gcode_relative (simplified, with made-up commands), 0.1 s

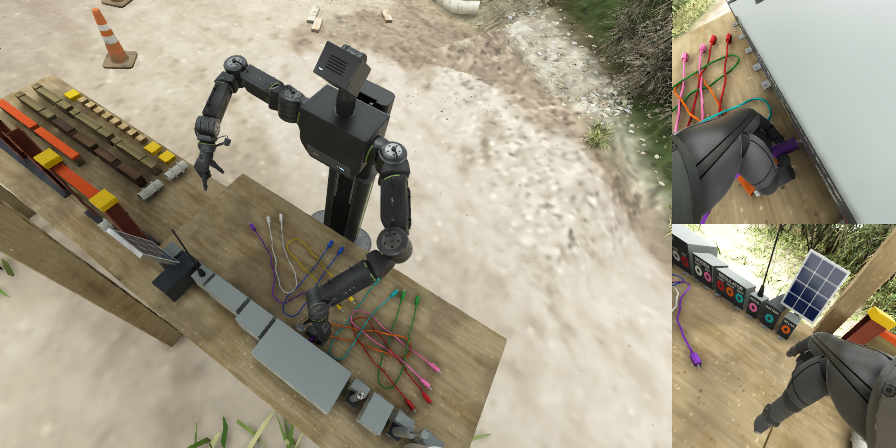R 391 -349 172, -2 26 -97, 100 9 0, 61, tips 13 -11 103, 13 89 104, 5 37 63, -8 34 56, -18 32 50. L 629 296 31, 31 -35 -88, 2 -93 37, 1, tips 13 -30 88, 16 -48 92, 5 -38 52, -9 -37 46, -19 -35 43. Base. Camera 839 416 1182, -48 -23 -85, -56 83 9

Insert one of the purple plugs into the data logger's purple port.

T1 G91 G1 X0.0 Y0.0 Z0.0 A0.0 B0.0 C0.0 S60.4
T2 G91 G1 X1.3 Y-0.4 Z-0.4 A0.0 B0.0 C0.0 S0.0
